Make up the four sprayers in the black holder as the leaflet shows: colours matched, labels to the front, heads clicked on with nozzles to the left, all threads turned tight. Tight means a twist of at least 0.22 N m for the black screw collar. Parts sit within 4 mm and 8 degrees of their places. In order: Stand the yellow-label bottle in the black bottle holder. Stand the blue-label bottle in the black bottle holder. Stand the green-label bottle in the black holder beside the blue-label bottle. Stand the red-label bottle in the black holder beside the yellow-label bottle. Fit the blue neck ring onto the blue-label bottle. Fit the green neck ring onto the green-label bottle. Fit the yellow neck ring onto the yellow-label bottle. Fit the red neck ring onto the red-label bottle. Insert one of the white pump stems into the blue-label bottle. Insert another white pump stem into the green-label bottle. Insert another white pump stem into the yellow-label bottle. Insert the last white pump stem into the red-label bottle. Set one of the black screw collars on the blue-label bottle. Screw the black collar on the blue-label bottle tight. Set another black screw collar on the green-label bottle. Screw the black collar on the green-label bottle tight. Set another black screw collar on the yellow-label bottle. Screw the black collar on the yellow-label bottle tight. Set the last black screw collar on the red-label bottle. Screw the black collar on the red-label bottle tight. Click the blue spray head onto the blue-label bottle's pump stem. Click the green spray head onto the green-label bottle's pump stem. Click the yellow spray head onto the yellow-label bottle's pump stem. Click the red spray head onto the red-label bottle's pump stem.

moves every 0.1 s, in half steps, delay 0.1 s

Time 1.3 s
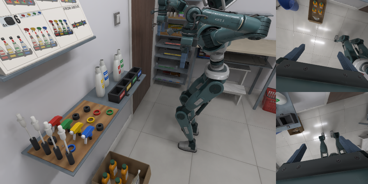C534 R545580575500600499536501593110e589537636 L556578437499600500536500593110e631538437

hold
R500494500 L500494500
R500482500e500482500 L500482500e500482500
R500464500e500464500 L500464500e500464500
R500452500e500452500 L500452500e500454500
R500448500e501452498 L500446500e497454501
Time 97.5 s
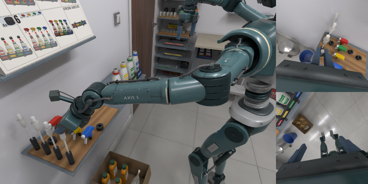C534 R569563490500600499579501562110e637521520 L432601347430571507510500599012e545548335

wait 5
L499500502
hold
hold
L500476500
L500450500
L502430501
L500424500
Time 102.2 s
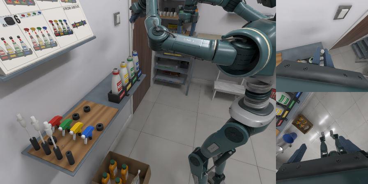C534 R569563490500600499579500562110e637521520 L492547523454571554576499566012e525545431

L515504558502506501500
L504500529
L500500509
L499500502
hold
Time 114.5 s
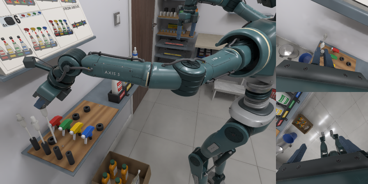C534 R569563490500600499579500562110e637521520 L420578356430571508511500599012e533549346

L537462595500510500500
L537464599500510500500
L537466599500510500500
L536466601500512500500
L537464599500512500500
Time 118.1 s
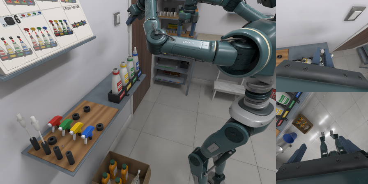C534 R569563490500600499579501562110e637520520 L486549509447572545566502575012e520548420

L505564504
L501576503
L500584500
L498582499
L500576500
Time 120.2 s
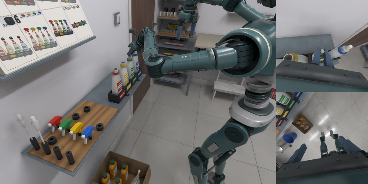C534 R569563490500600499579501562110e637520520 L486597509447572546566500576012e520571410

hold
hold
L500504500498500499522
hold
L500502500
hold
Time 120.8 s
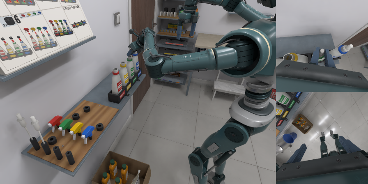C534 R569563490500600499579501562110e637520520 L486598509448572545566500575023e520571410

L500498500
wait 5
L502500501
hold
hold
hold
L510484489
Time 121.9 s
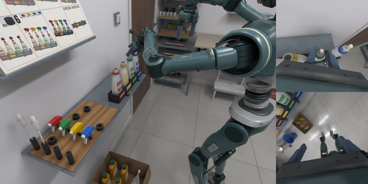C534 R569563490500600499579501562110e637520520 L486598509448572545566500575034e520571410

L519470478
L510464460
L495472445
L475480426
L464484418e493480417
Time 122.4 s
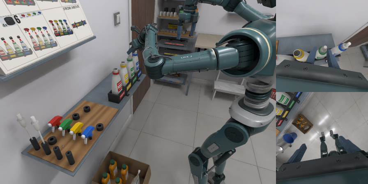C534 R569563490500600499579501562110e637520520 L488591501447572546566500575034e519569404

L463490429
L472492451
L485498475
hold
hold
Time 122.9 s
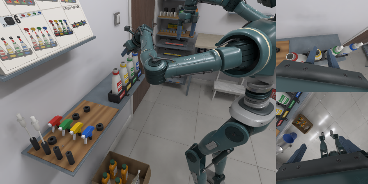C534 R569563490500600499579501562110e637520520 L480588486447572546566500575034e518566389

L500500500
hold
B497504498
B491510494
B484517490
B477523486
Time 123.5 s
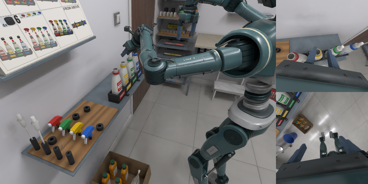C534 R569564488500600499579501561110e638520518 L481589485448572546566500575034e517566387

B472528483
B468532480
B466535479
B465537478
B466536478
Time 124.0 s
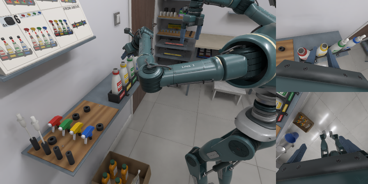C534 R571563468500600499584501555110e641520492 L482588472451572550572500570034e511566372

B468534479
B471531481
B475526484
B480520488
B486513492
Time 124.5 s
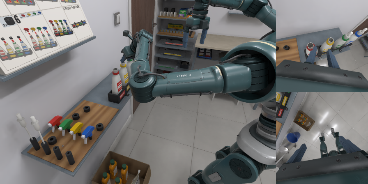C534 R570563453500600500587500550110e643520474 L482588462455572553576500565034e505566362

B493507496
hold
hold
hold
hold
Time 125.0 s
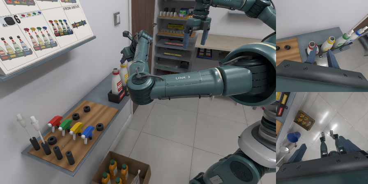C534 R570563450500600499587501549110e643520469 L483588461455572553577500564034e504566358

hold
hold
hold
L487502481500498500500
L472502456502496501500
L456504430504492502500
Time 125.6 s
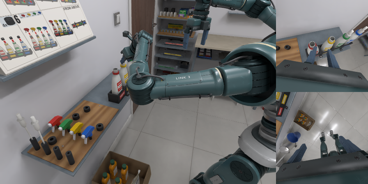C534 R570563450500600499587501549110e643520469 L482588460455572553576500565034e504566357

L447508415504490502500
L440508407503488504500
L439508405503488504500
L437506404503488504500
L435506403503486504500
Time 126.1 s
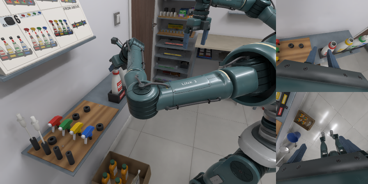C534 R570563450500600499587501549110e643520469 L468590438448569551570500571034e505561336

L437506404503486504500
L440508403503486504500
L438508402503486504500
L438508402503484504500
L438508402503484504500
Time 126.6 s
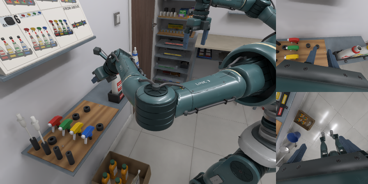C534 R570563450500600499587501549110e643520469 L451591413440565546561500579034e511551318

L437508404503486504500
L437508404503486504500e524474467
L438506402503486504500e522480473
L438506402502486505500e517486479
L435508403502486505500
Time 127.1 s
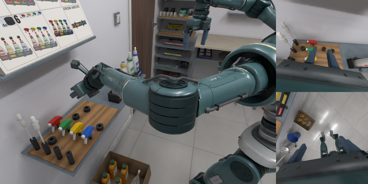C534 R570563450500600499587501549110e643520469 L434593388432562539550500587034e517543308

L436510406503486504500
L437510404501486503500
L440510412501488503500
L444510422501490503500
L453514449501494503500
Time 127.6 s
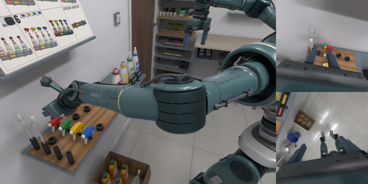C534 R570563450500600499587501549110e643520469 L417595363426559532539500592034e519540306

L465514477501496503500
L479510492
hold
hold
hold
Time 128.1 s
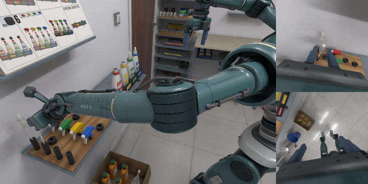C534 R570563450500600499587501549110e643520469 L409598356424557530536500593034e516543309

hold
L487504509
L473508516
L468512520
L473514514
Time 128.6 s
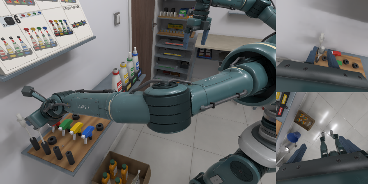C534 R570563450500600499587501549110e643520469 L406599358424557530536500593034e515546311

L486508507
L495504502
hold
L500500500498500499473
hold
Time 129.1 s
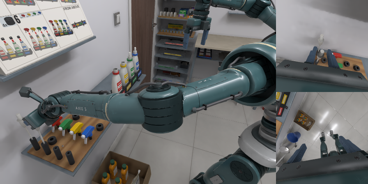C534 R570563450500600499587501549110e643520469 L403601359424557529536500593034e512549315

hold
hold
hold
hold
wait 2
L500478500
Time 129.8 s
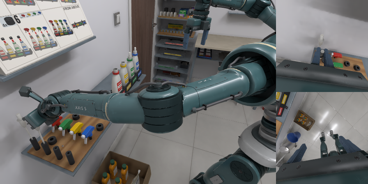C534 R570563450500600499587501549110e643520469 L403600359424558529536500593012e512549315

L500452500
L500432500
L500426500
L500434500
L504444502
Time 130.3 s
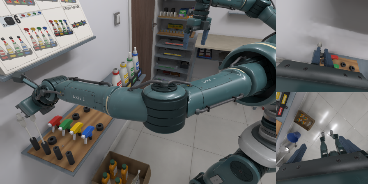C534 R570563450500600499587501549110e643520469 L403586359424558529536500593012e513547313

L521460512
L540472523501500503500
L560480542501502503500
L574480559
L575474575500504500500
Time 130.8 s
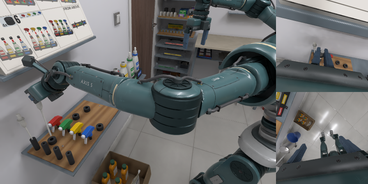C534 R570563450500600499587500549110e643520469 L413578366423557530537500593012e517542308

L566466585
L557462589501504498500
L552460591501504498500
L548458594500504500500
L547456596500504500500
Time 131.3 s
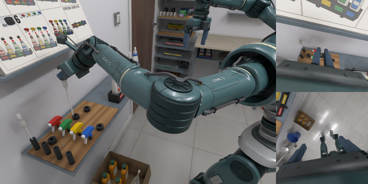C534 R570563450500600499587500549110e643520469 L430568388425558532539500592012e516542309

L547456596502504501500
L547458596502504501500
L548460594500504500500
L550462595500504500500e468536587
L551464597499504502500
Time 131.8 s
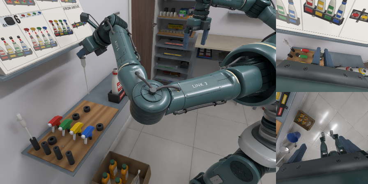C534 R570563450500600499587500549110e643520469 L443558413426558535543499590012e507554326

L551466597499504502500
L551472597500504500500
L551474597502504501500
L551478597502504501500
L550482599500504500500
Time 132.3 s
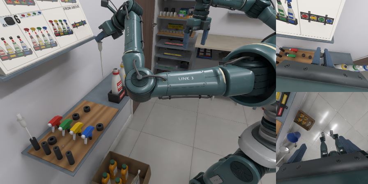C534 R570563450500600499587500549110e643520469 L457550438427557538546500589012e503559352

L552486600500504500500
L552488600502504501500
L550492599502504501500
L550494599500504500500e528482586
L550498599500504500500e533480584
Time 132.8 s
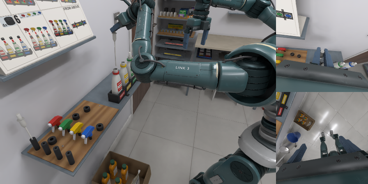C534 R570563450500600499587500549110e643520469 L471547467429558540549499587012e508556382

L547500593502504501500e534482574
L536504573e530488558
L525502550e524494542
L512500526500502500500
L505500509
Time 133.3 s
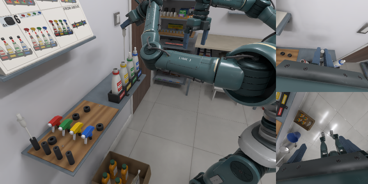C534 R570563450500600499587501549110e643520469 L480548483430558542551499586012e515554395

hold
hold
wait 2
L488514506
L479530512
L481554511
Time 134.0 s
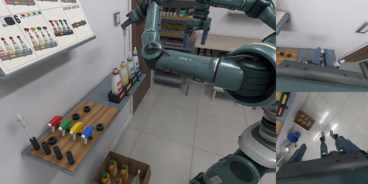C534 R570563450500600499587501549110e643520469 L480549484430558542551499586012e515554396

L492570507
L497582501
L500588500
L500588500e496540480
L500582500
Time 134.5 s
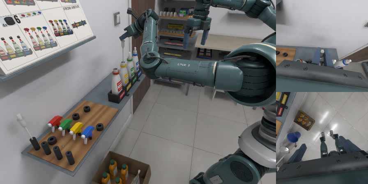C534 R570563450500600499587501549110e643520469 L477567485430558542551499586012e515564393

L500560500
L502540501
L502518501
hold
L500500500
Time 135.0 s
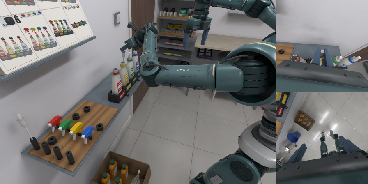C534 R570563450500600499587501549110e643520469 L477581485430558542551499586012e515570390

hold
hold
L496522500498500499500
L492546498
L494564499
L496564498
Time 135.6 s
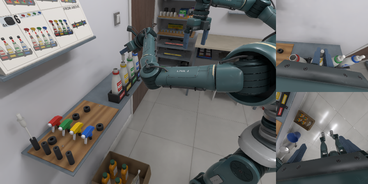C534 R570563450500600499587501549110e643520469 L476587485430558541551500586012e515572390

L500552500
L500534500
L502518501
hold
hold
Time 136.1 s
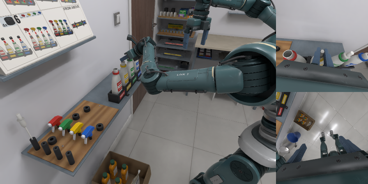C534 R570563450500600499587501549110e643520469 L476597485430558542551500586012e516577388

L500502500500500500522
hold
hold
hold
hold
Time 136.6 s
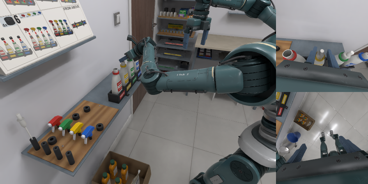C534 R570563450500600499587501549110e643520469 L476597485430558542551500586034e516577388

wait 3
L513488491e493494492
L526476479e488494483
L521472461499498502500e482492469
L505476443499496502500
L482482421501494503500
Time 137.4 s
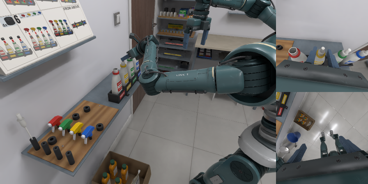C534 R570563450500600499587501549110e643520469 L480593481430558541551500586034e514576385

L465488406503492504500
L452492400503492504500
L448496400501492503500
L444500403501490503500
L442502404502490505500
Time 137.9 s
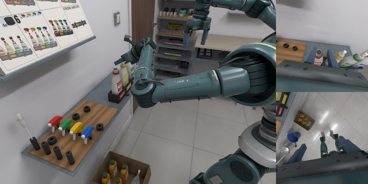C534 R570563450500600499587501549110e643520469 L471590458426555538545500589034e507575364

L441504405502490505500e492472410
L440504407502490505500
L438506406502490505500
L436506406502490505500
L437506408500490504500
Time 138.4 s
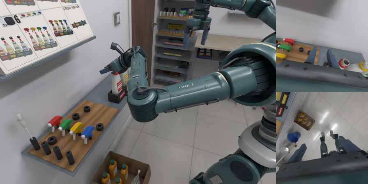C534 R570563450500600499587501549110e643520469 L455591433420551532537500593034e505569341

L437506408500488504500
L436506407502488505500
L435506409502490505500
L435508409502490505500
L435508409500490504500
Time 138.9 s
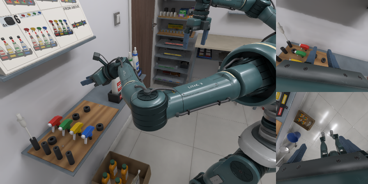C534 R570563450500600499587501549110e643520469 L438592409415546525528500596034e508559325

L435508409500490504500
L435508409500490504500
L437510410502490505500
L434510411502490505500
L433510413500492504500
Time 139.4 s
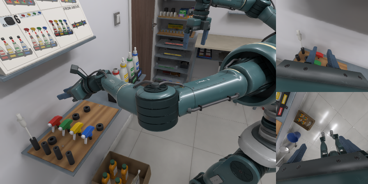C534 R570563450500600499587501549110e643520469 L419594383411542517518500598034e511550316

L429510415500492504500
L428514424500492504500
L428516437501492503500
L439516460499494502500
L456514481
